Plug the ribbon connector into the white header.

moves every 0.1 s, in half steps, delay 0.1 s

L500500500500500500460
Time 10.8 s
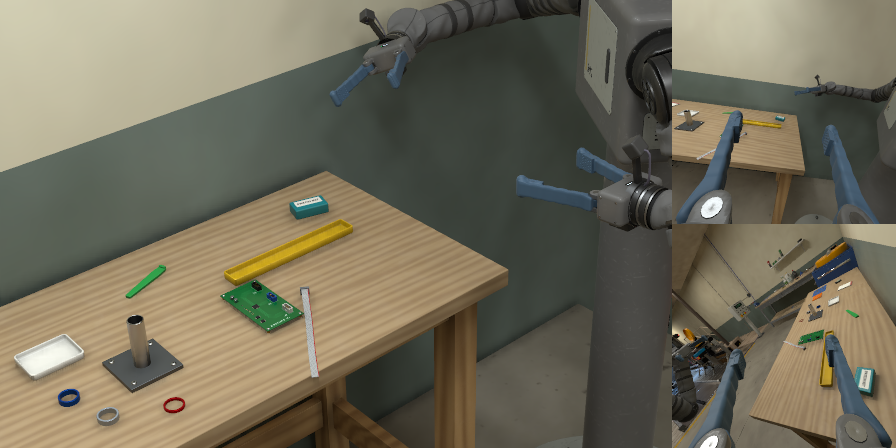C531 R501724753460511409418541540124e597717859 L570705629436507576576503564124e646766619

L484506505500500500460
L460514515500500500460
L426528528498502499500
L398538537495504497460
L378548545491508495462e440504488
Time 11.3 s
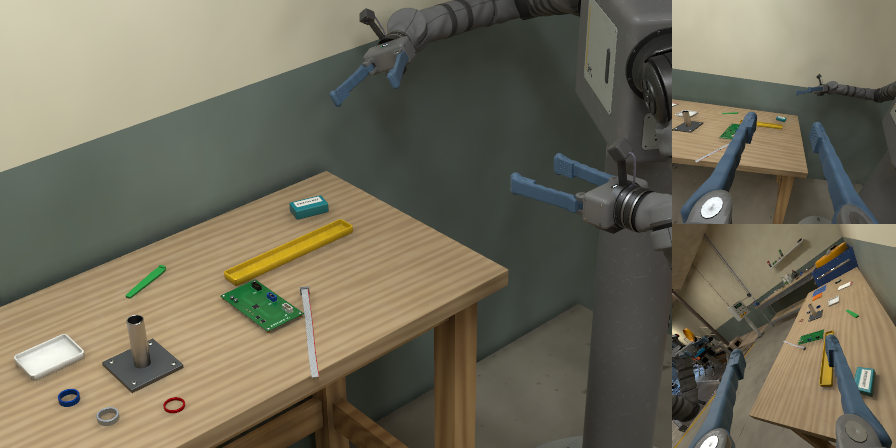C531 R501724753460511409418541540124e597717859 L562708632437507577577503563084e642767619

L367552548489510494500e429500480
L360556551485512494500e421494470
L359558553483514493500e415486460
L361560554480516491500e407478454
L362562552478518490500e400470450
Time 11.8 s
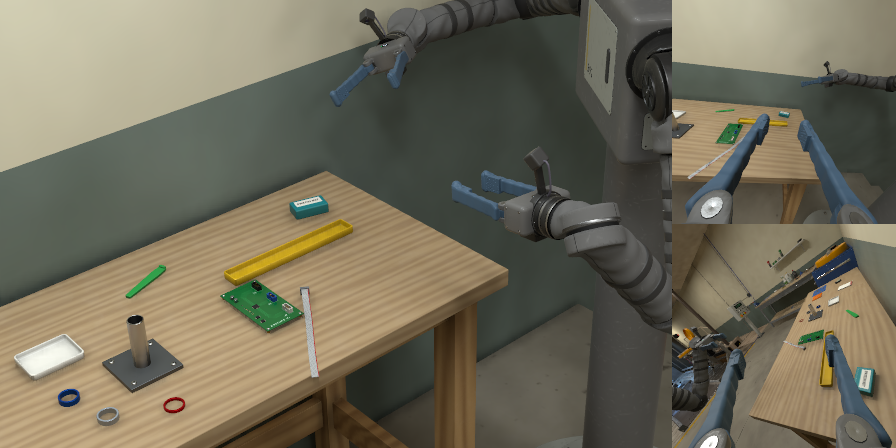C531 R501724753460511409418541540124e597717859 L534720643446518582584505554046e627766613

L364564553476520489500e391462450
L365566551474522488500e384456453
L365570551473522487500e377448458
L367572551473524487500e371442466
L369576552471524486500e368436476
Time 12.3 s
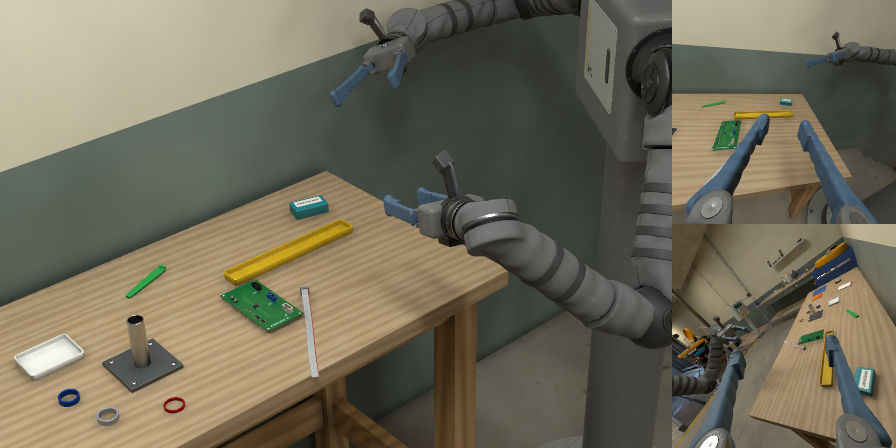C531 R501724753460511409418541540124e597717859 L511731652460533585591506541046e605758605

L372578551471526486500e363432489
L375584550471526486500e362428502
L378588552470526488500e361426517
L384594553470526488500e365428534
L391600554472524489500e370430550
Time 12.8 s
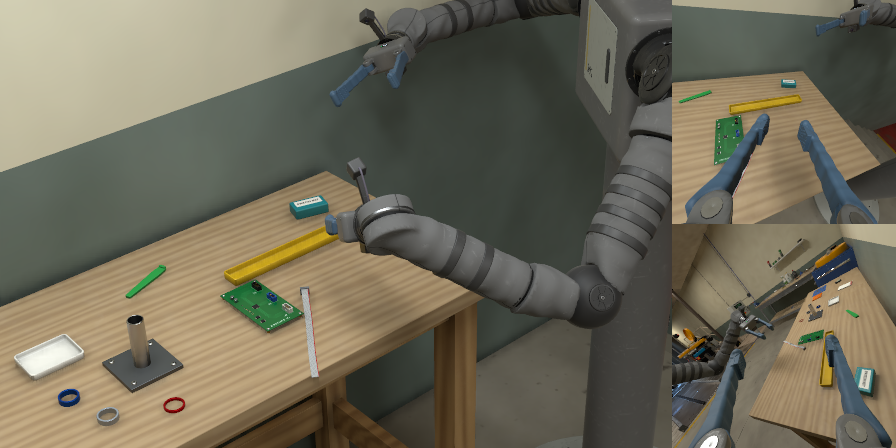C531 R501724753460511409418541540124e597717859 L488746663479550584597504522046e579745605

L401608551474520490500e384438562
L415614552480516491500
L435606544483512493500
L456592535
L473568524
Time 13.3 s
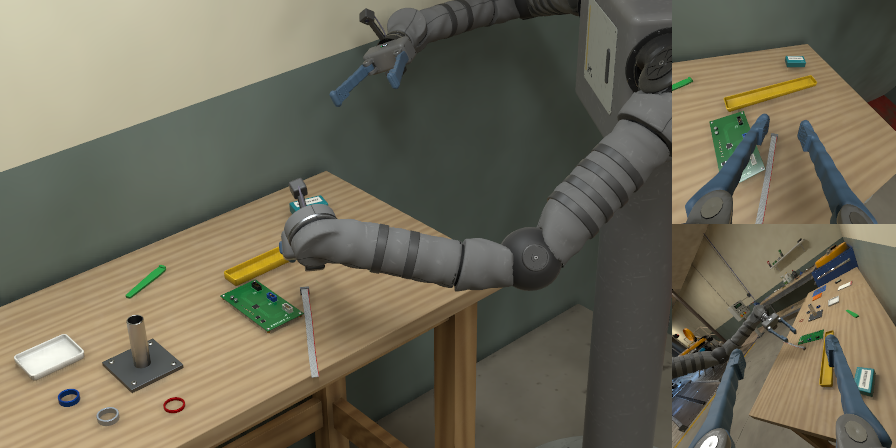C531 R501724753460511409418541540124e597717859 L472766672492561579600500510046e560735617

L485548515
L492532510
L496520507
L500512504
hold
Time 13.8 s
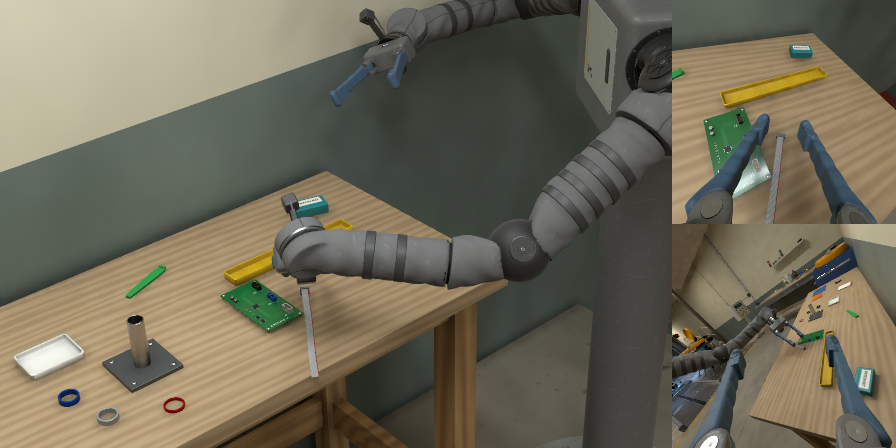C531 R501724753461511409418541540124e597717859 L471773674492562578600500510046e559735620

hold
hold
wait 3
L498516508500500500478
L499532515
L497548519
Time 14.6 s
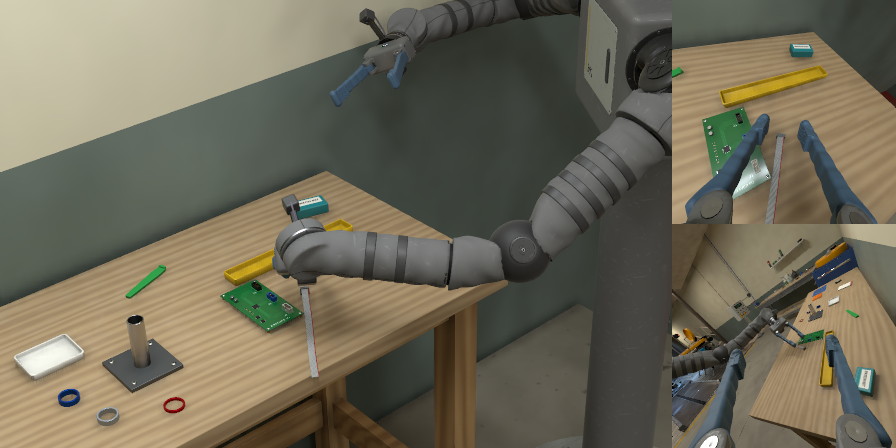C531 R501724753461511409418541540124e597717859 L470776675492562578600500510046e559736621

L499550515
L497542510
L499534506
L498522504
L500516500
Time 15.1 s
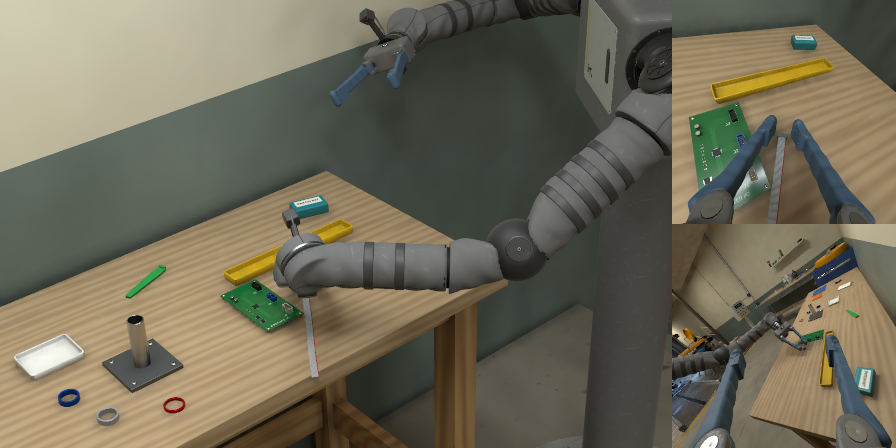C531 R501724753461511409418541540124e597717859 L470783677492562578600500510024e559737624

hold
hold
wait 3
L500500500500500500476
hold
hold
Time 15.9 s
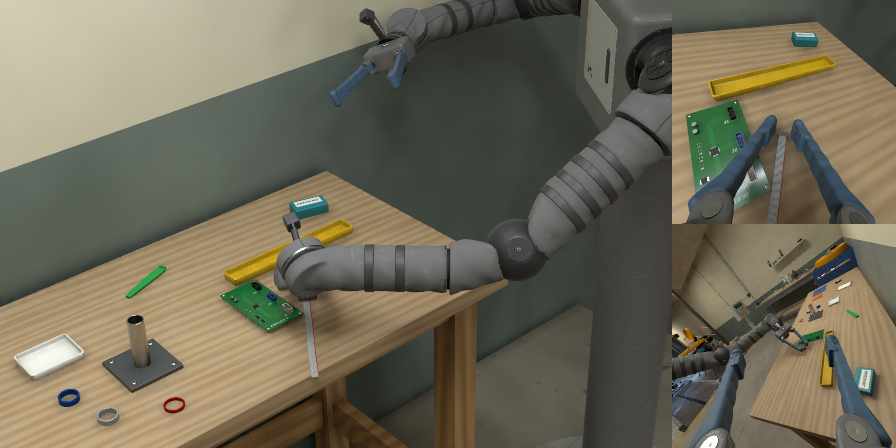C531 R501724753461511409418541540124e597717859 L470784677492562578599500510024e559738624

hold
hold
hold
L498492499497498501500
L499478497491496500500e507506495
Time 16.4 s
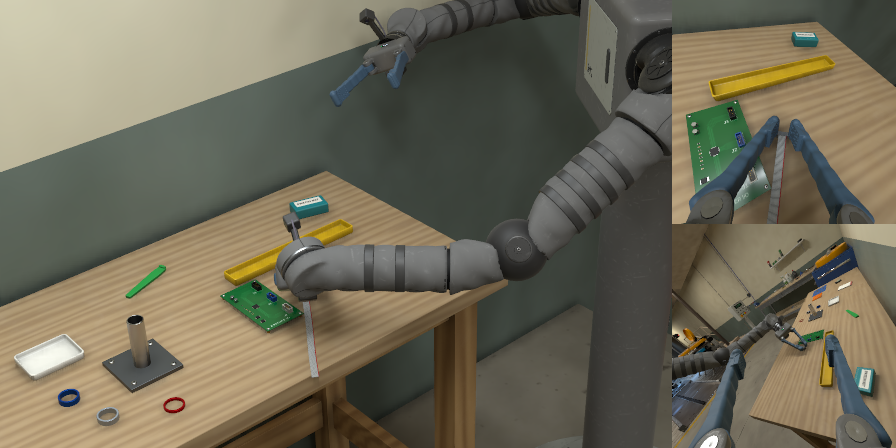C531 R501724753461511409418541540124e597717859 L470783677492563577599500510016e559738624

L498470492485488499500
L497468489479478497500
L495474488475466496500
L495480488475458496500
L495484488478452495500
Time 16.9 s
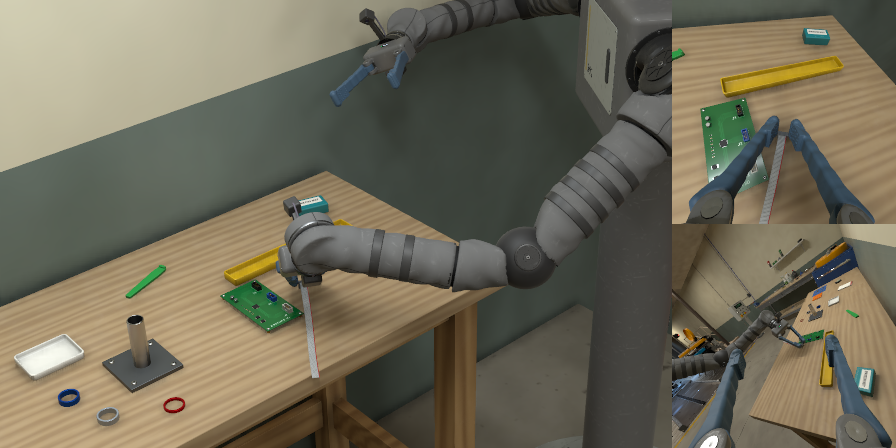C531 R501724753461511409418541540124e597717859 L469778675481573565596500528017e563741621

L494486485480448496500e533518473
L495488488482448495500e526506464
L493490487485446494500e520492459
L495494488489446494500e514486458
L495494488492446493500e511480458
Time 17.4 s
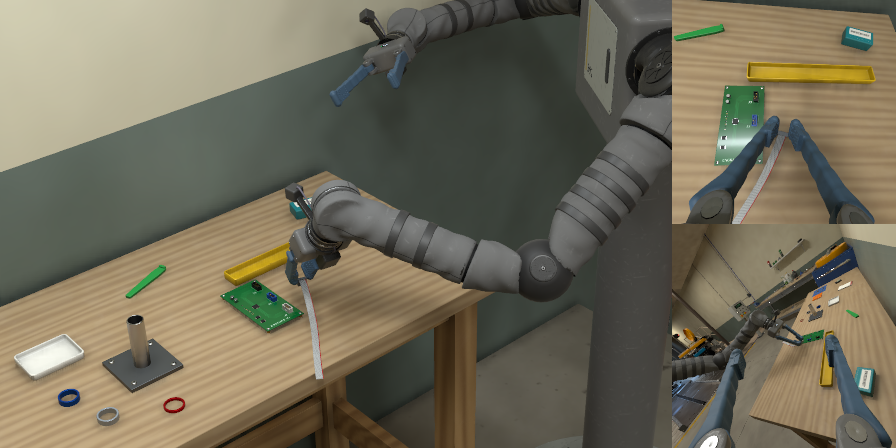C531 R501724753461511409418541540124e597717859 L468776673464581547581502559016e568742615

L497494489494446494500e505476462
L498494487496446495500e501472464
L496496486497444496500e498470467
L498496487498444499500e495468472
L497498489500444500500e491468475
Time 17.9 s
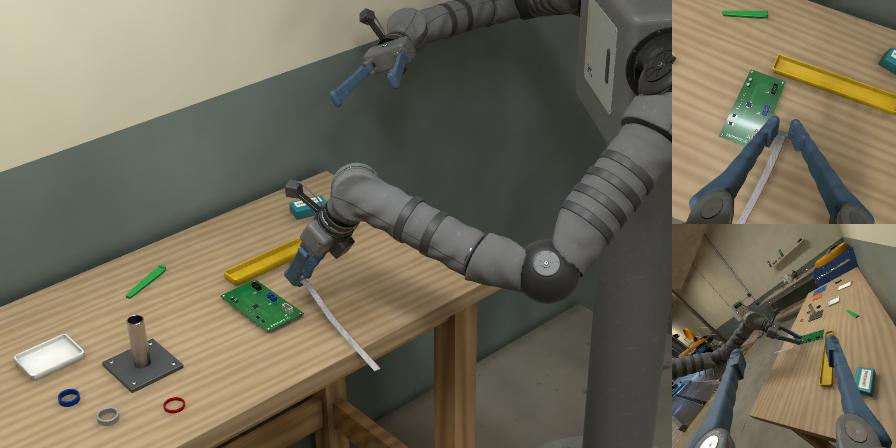C531 R501724753461511409418541540124e597717859 L468776670454583531558502581016e568737608

L497496489500444500500e488466480
L496498486501444503500e485468485
L495498488503444504500e477448480
L495498488503444506500e463416471
L497498489502446508500e448382469
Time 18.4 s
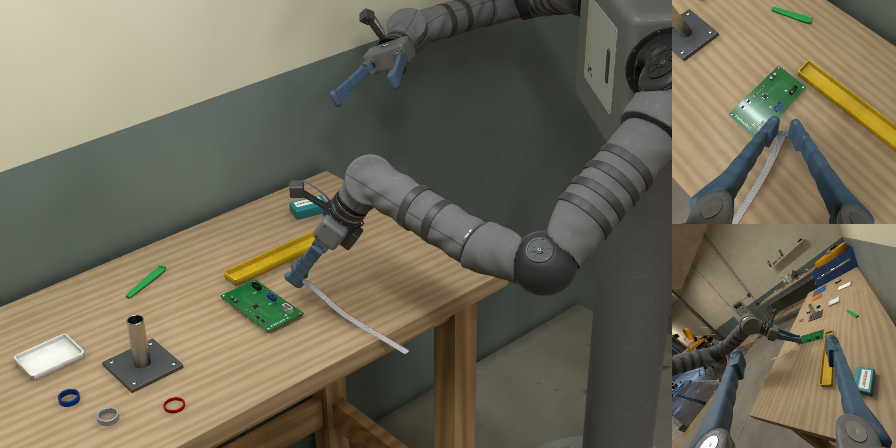C531 R501724753461511409418541540124e597717859 L467775668444582512525502597016e565729604

L498498487503446511500e436354479
L500500484503446511500e428338499
L499502481502444513500e423332524
L500504479502444513500e422338551
L499502477499446515500e427354576
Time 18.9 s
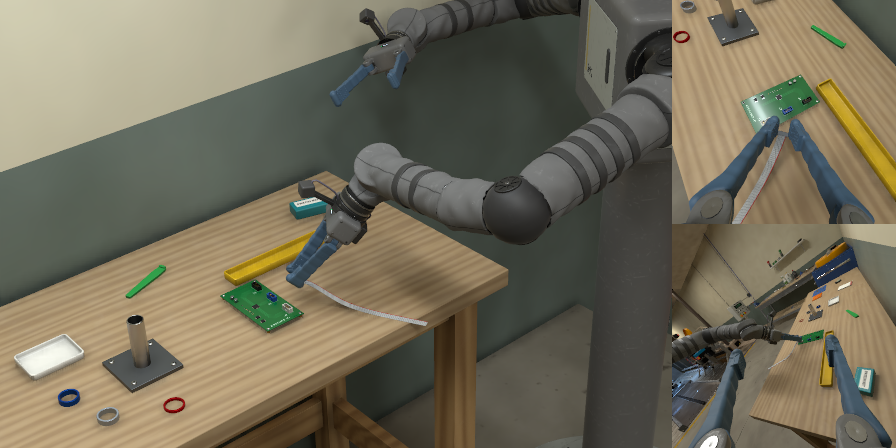C531 R501724753461511409418541540124e597717859 L466775667436576491487501599016e552701605

L497502476496446516500e433378593
L497500476495446518500e440406606
L497500480493446521500e447434610
L497500480490448522500e455458612
L498502483489450524500e460482610
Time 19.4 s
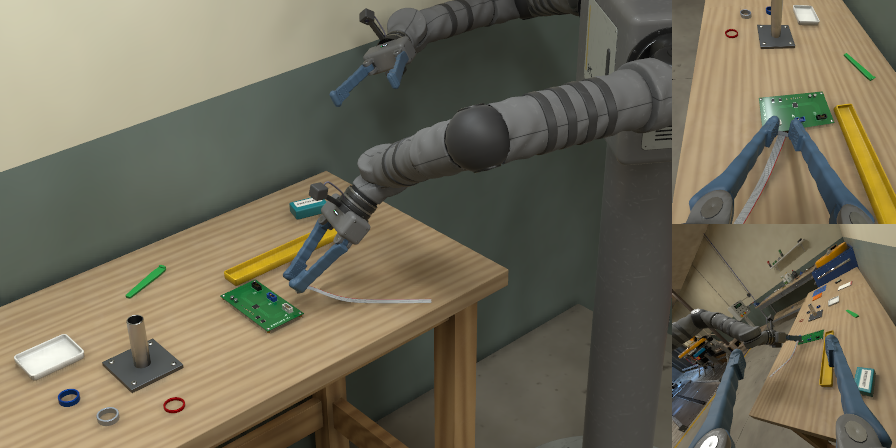C531 R501724753461511409418541540124e597717859 L466776663434567466455500589016e541683623

L498502487488456521500e469496599
L500506491490464518500e477506583
L501506494491476513500
L500506496492484510500
L500506496494492506500
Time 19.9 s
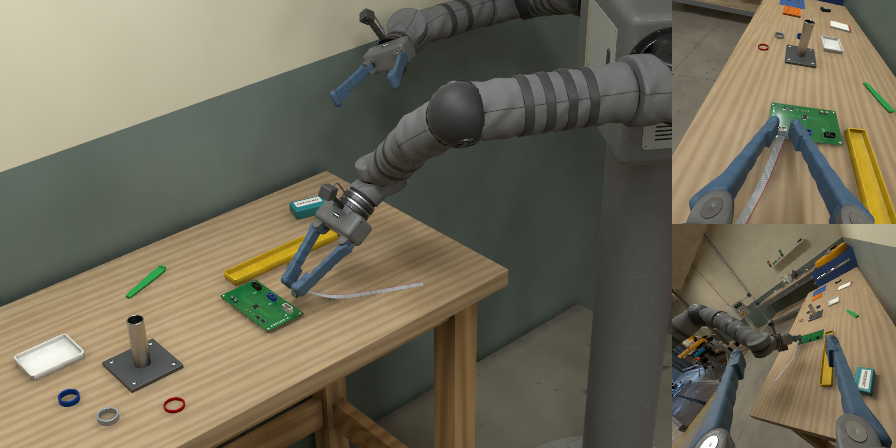C531 R501724753460511409418541540124e597717859 L465776661436558450438500579016e537683638

L501508498497496505500
L501506498498498504500e497502514
hold
hold
L499500502
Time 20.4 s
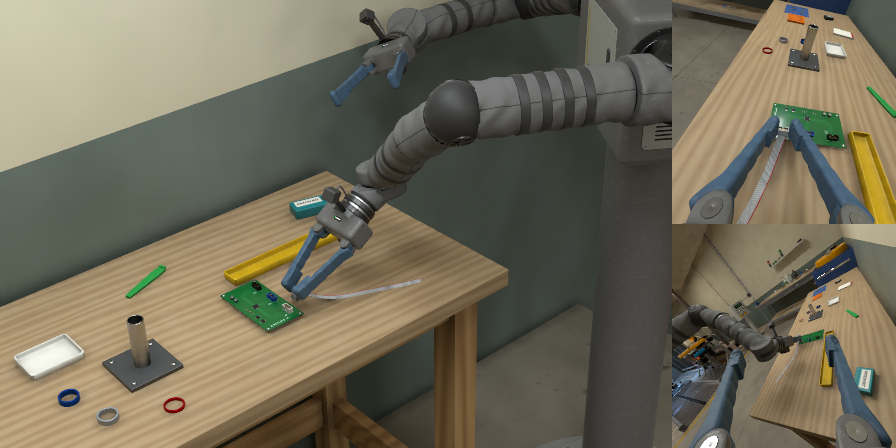C531 R501724753461511409418541540124e597717859 L466777661435556448437499577016e536684640

hold
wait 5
L496500498501500498500
L492500493505498496500
L490502492507496495500
L490502492508496493500
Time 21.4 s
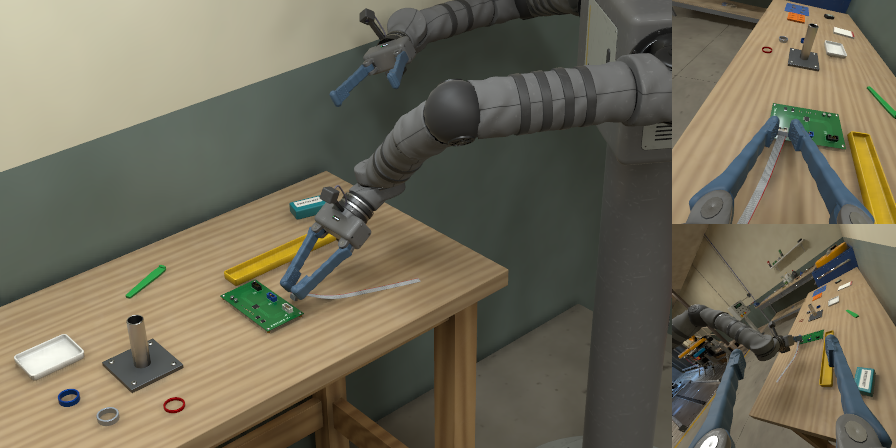C531 R501724753461511409418541540124e597717859 L465777660437558448436499577016e536684639

L492502493509496491500
L494500494509496491500
L496500495509496491500
L495500497509496491500
L496502495508496493500
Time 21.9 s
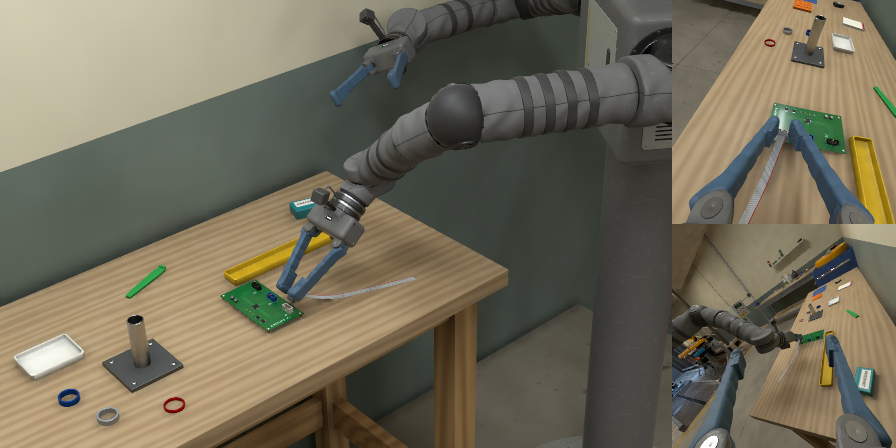C531 R501724753461511409418541540124e597717859 L464778659441564450434498575016e537684636

L496502495510496494500
L496502495510496494500
L497502496509496491500
L496502498509496491500
L497502496509496491500
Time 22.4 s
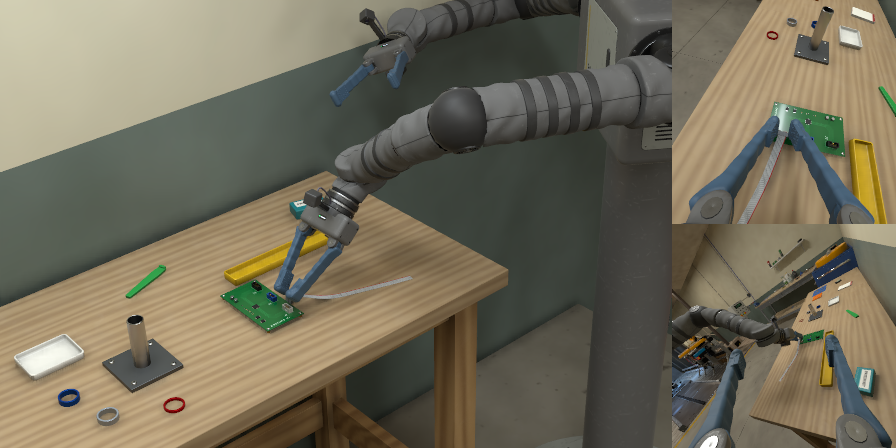C531 R501724753461511409418541540124e597717859 L463778659446570453432497573016e537685634

L496502495509496491500
L497502496509496491500
L497504496509496491500
L499504497509494491500
L497504496510494494500
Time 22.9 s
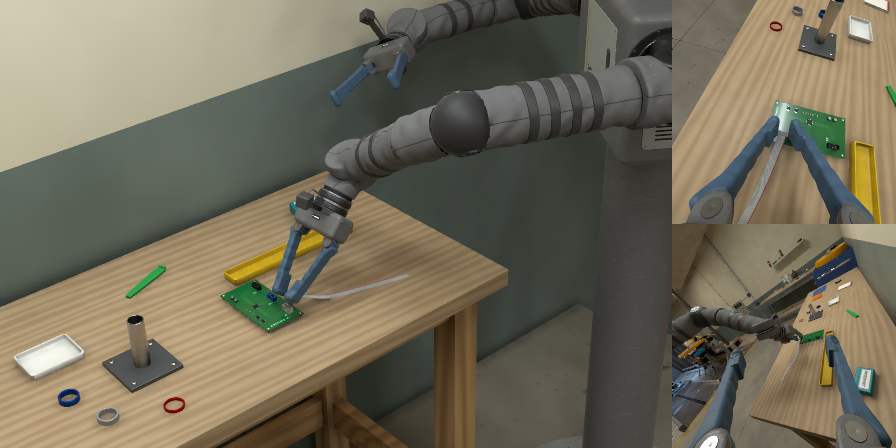C531 R501724753461511409418541540124e597717859 L462778658452576456429497571016e538685631

L496504498508496493500
L496504498507498495500
L498504499505498496500
hold
L498504499
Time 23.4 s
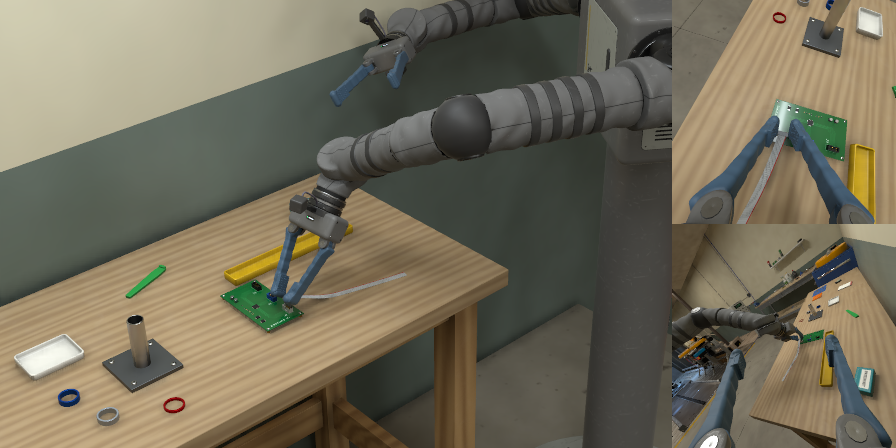C531 R501724753461511409418541540124e597717859 L462779658455579458428496569016e538686630

hold
L500502500
hold
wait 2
L500502500502500496500
L500504500503502495500
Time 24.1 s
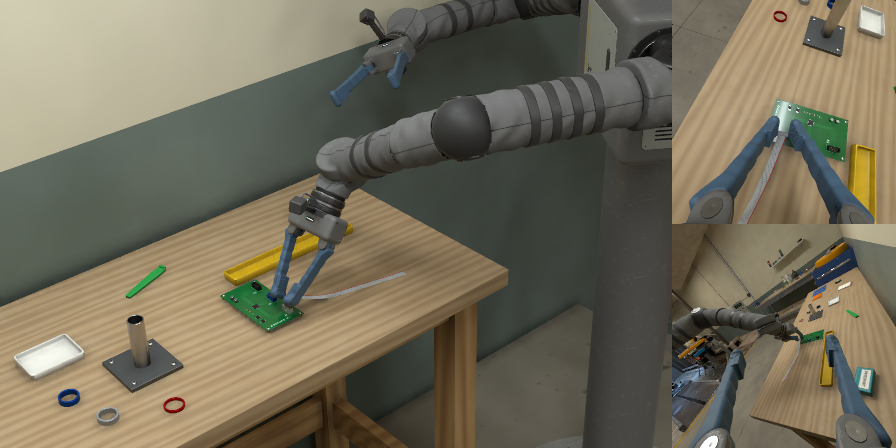C531 R501724753461511409418541540124e597717859 L462780658455579458428496569016e538686630

hold
L498506499
L498508499
L500510500
L500514500
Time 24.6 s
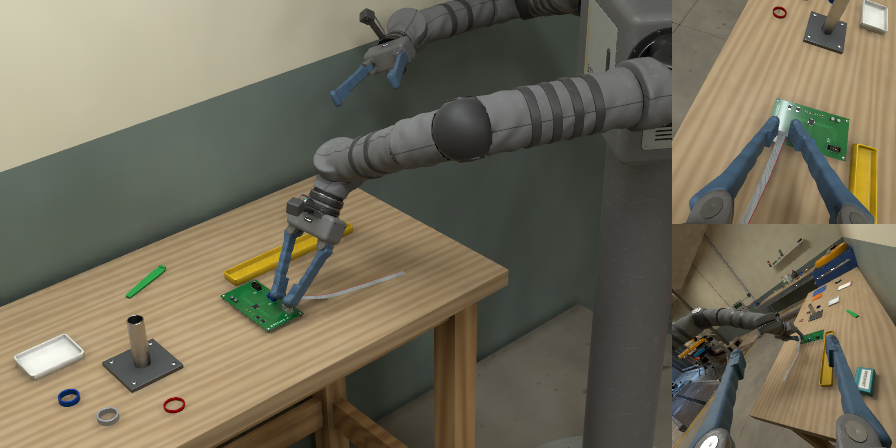C531 R501724753461511409418541540124e597717859 L462780658457580459428497570016e538687630

L500516500
L500518500
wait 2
L500512500
L500506500500500500500
L500502500
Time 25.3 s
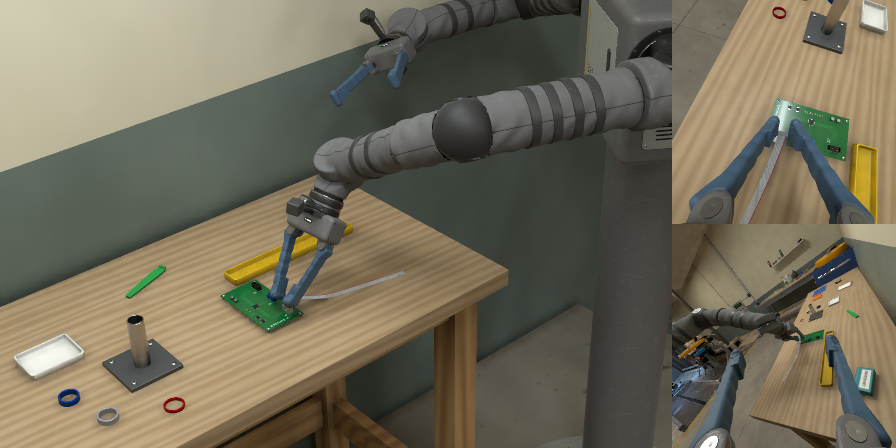C531 R501724753460511409418541540124e597717859 L462780658456580459428497570016e538687630

L500498500
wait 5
L498498499
hold
hold
hold
hold
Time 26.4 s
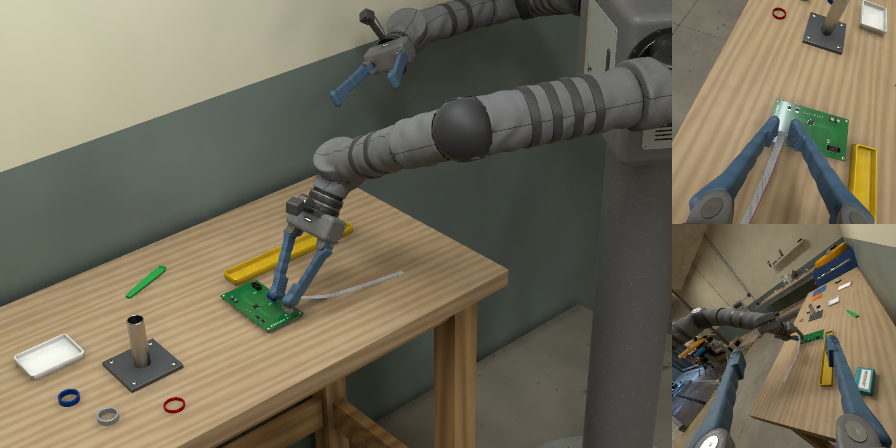C531 R501724753461511409418541540124e597717859 L461780657456580459428497570016e538686630

L498500499
L498502499
hold
L500504500
L500506500
L500510500
L500512500
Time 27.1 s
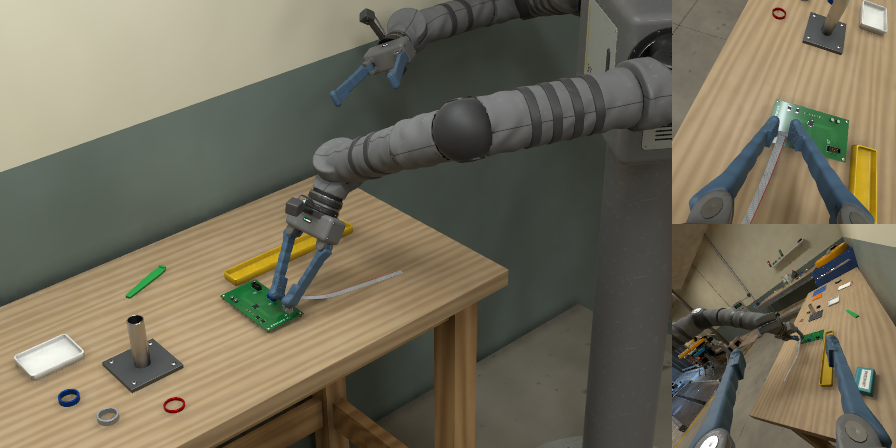C531 R501724753461511409418541540124e597717859 L461780657456580459428497570016e538687630

L502514501
L502516501
L502516501500500500500
hold
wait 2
L500514500
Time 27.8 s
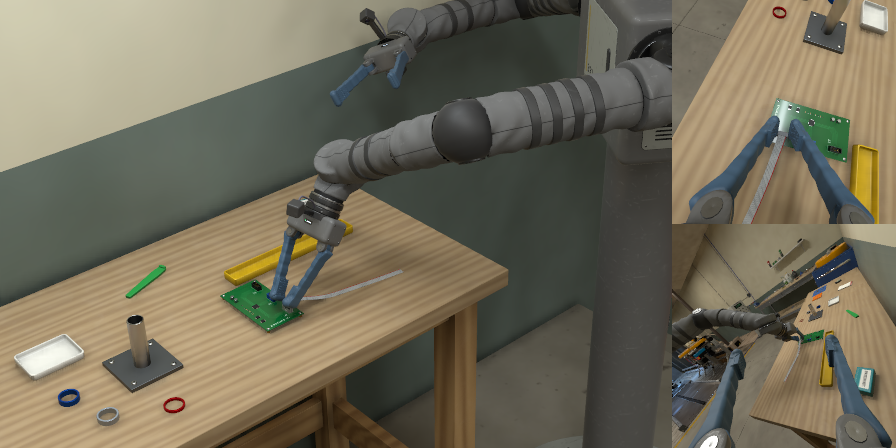C531 R501724753461511409418541540124e597717859 L461781657456580459428497570016e538687630

L500518500
L500522500
L500524500
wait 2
L500512500
L500508500
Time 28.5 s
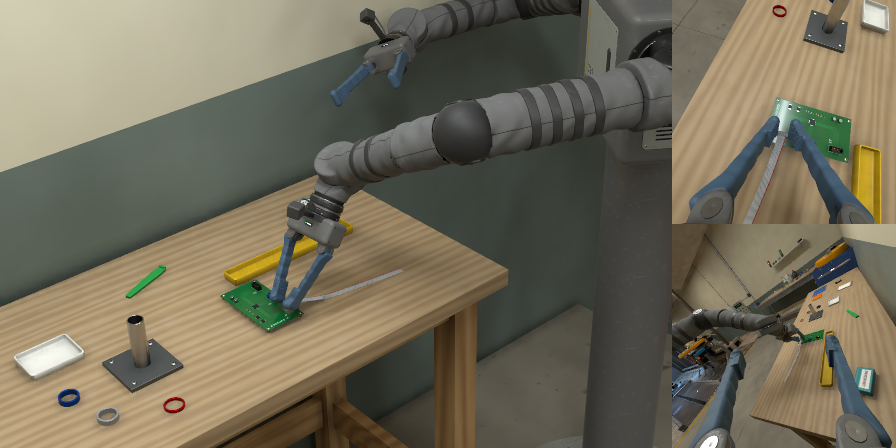C531 R501724753460511409418541540124e597717859 L461782657456580459428497570016e538688630

L500502500
L500500500
L500498500
hold
L499500502
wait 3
L500502500500500500510
L500502500500500500509
hold
hold
L500500500
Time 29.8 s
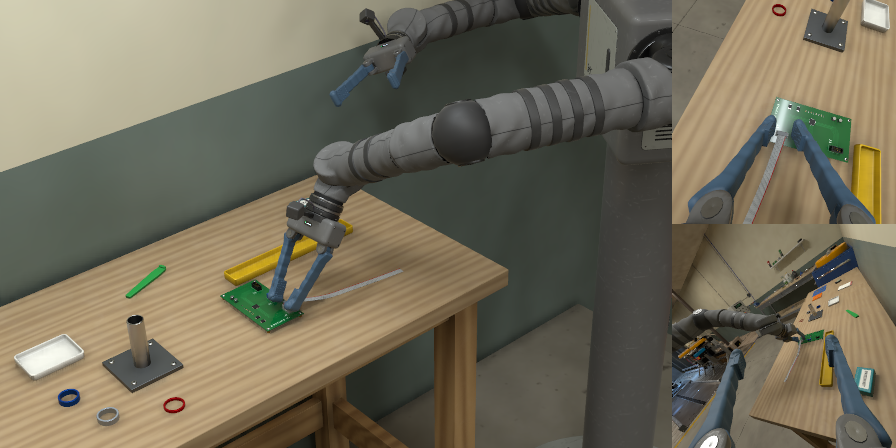C531 R501724753461511409418541540124e597717859 L461782657456580459428497570025e538688630

hold
L502488501
L504470502
L508442507
L516414516
L527400526
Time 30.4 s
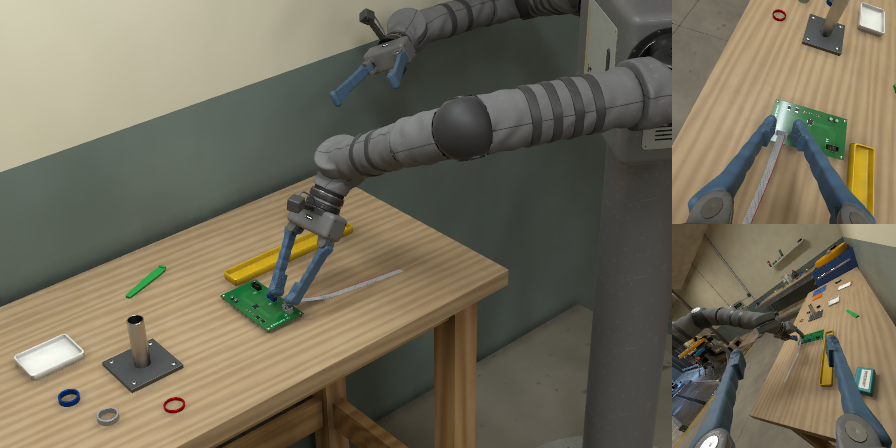C531 R501724753461511409418541540124e597717859 L463773659456580459429496570025e539683629

L535402533
L536420534
L532442529
L523462520
L514480512
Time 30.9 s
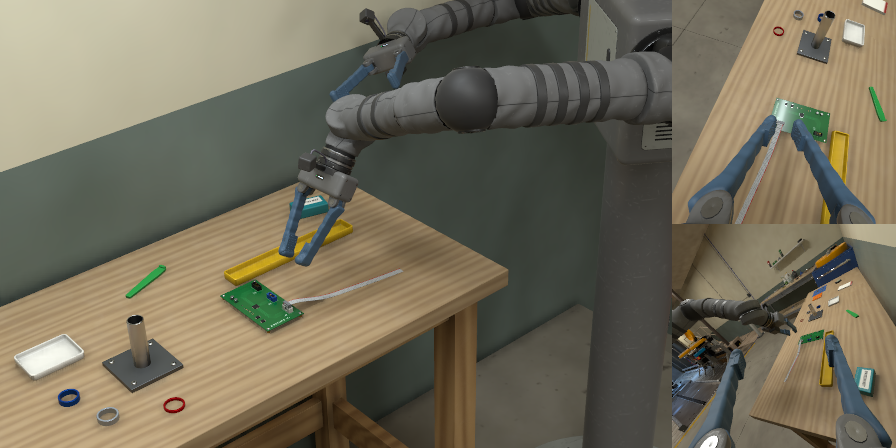C531 R501724753461511409418541540124e597717859 L469760664456580459429496570025e540672628

hold
hold
hold
hold
hold
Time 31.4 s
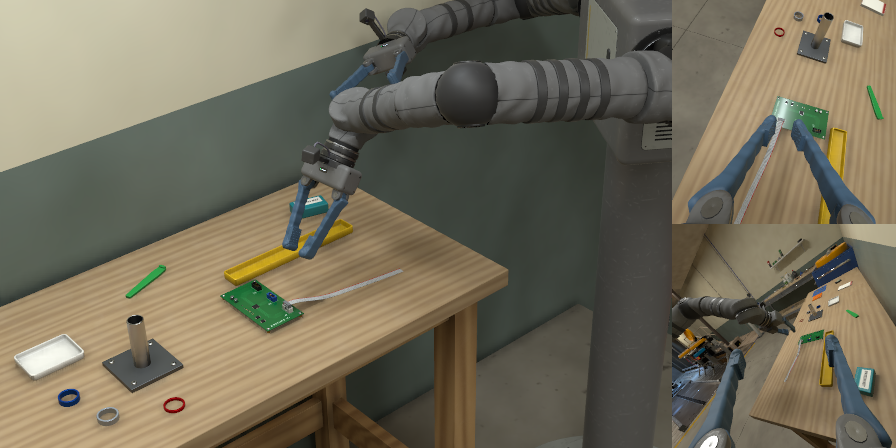C531 R501724753461511409418541540124e597717859 L469759665456580459428497570025e540672629

hold
hold
hold
hold
hold
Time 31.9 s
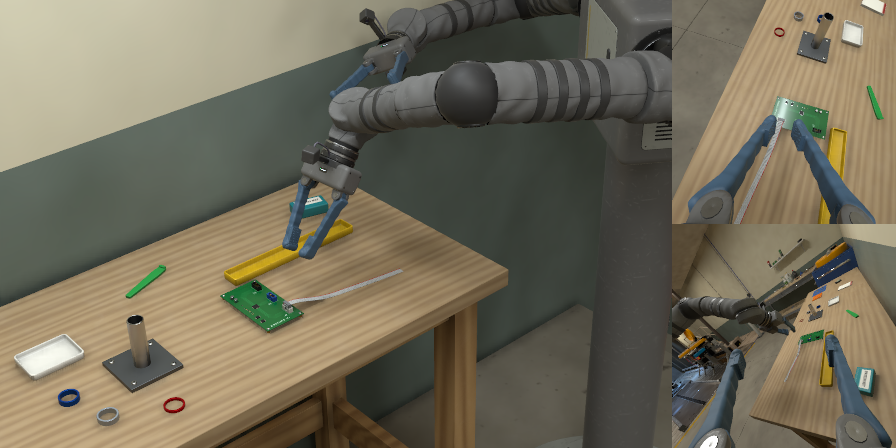C531 R501724753461511409418541540124e597717859 L469759665456580459428497570025e540672629

done
